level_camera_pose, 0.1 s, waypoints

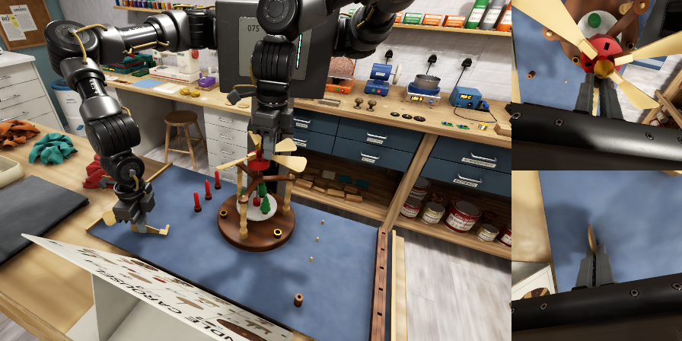R -295 556 483, 0 100 -1, 11 1 99, 2. L 43 332 530, 2 100 1, 37 -1 93, 10. Camera 587, 2 59 81, 100 -3 0
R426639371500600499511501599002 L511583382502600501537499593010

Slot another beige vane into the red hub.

R426640371501600501511499599000 L511583382502600501536499593000
